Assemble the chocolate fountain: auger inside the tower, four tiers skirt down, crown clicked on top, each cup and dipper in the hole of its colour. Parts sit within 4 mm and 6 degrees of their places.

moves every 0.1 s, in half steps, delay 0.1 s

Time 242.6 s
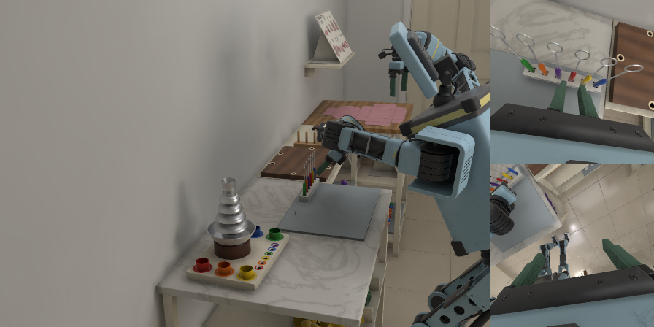C519 R643620790499600500559501580110e709601808 L560693770439577519533503594022e567631690

hold
L496502501
L483510505
L471518508502500499500
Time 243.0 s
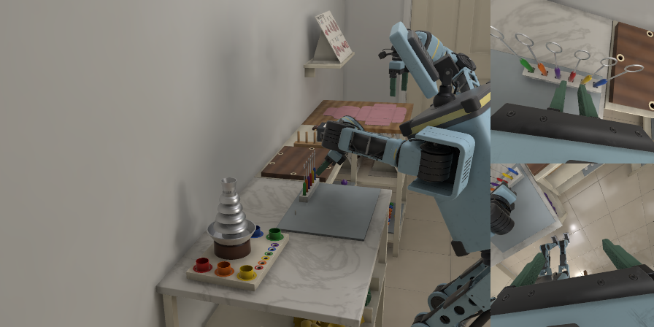C519 R643619790499600500559501580110e709601808 L560693770439577519534503594022e567631690

L467524510
L469526509
L479522508
L487514506
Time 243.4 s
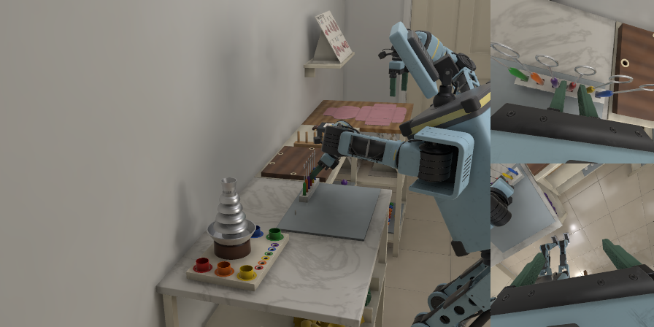C519 R643620790499600500559501580110e709601808 L553699772440577520534502594022e566635689

L492508502
hold
hold
hold
L500498500500500500486
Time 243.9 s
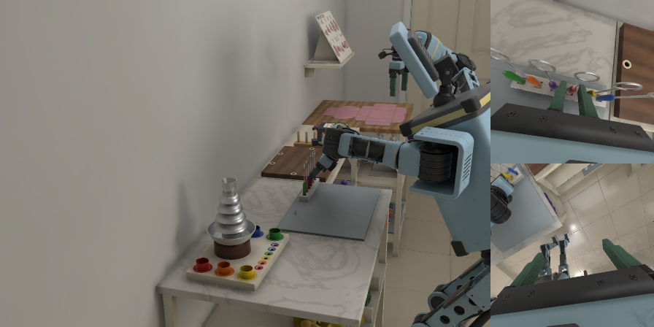C519 R643619790499600500559501580110e709601808 L552700773440577520534502594022e566637690

hold
hold
L500500500500500500496
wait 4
L501474502e499480498
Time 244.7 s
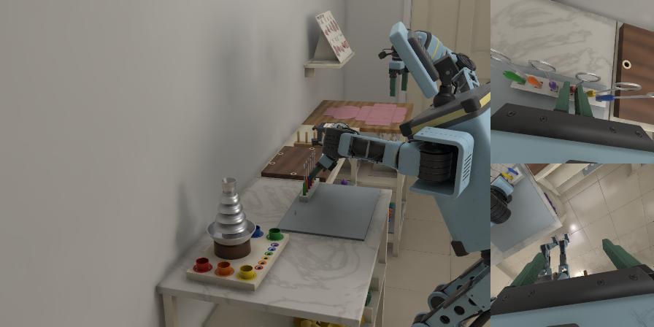C519 R643619790499600500559501580110e709601808 L552700773440577520534502594011e566636690

L504448501e499462496
L513444494
L523460485
L528486467500502500500
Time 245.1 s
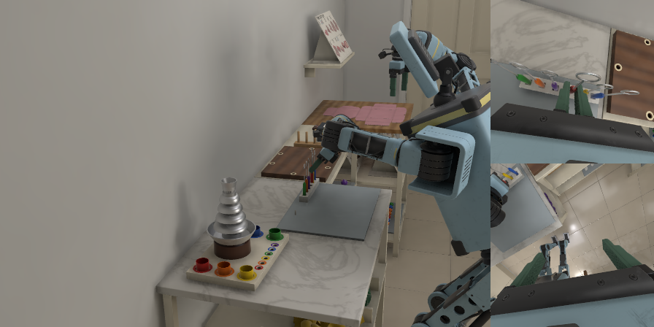C519 R644619790499600500559501580110e710601808 L554691772440577520534502594011e566631689

L524504447
L501508425
L476500409e450480429
L461498401498500501500e448476415
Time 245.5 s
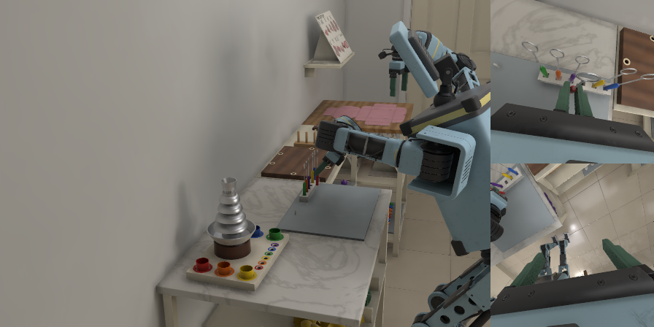C519 R644620790499600500559501580110e710601808 L556690759440577521535501594011e560628681

L457498396498502501500e449482404
L455498396e453488397
L456498398e462492397
L457498396e469492392
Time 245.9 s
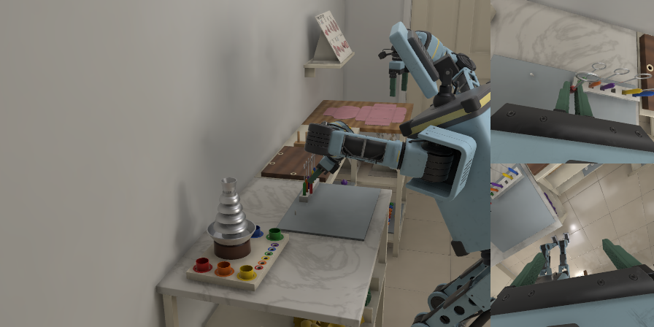C519 R643619790499600500559501580110e709601808 L547690737440577522536502593011e549624661

L460498397500502500500e479488394
L458496398
L458498400
L458500398
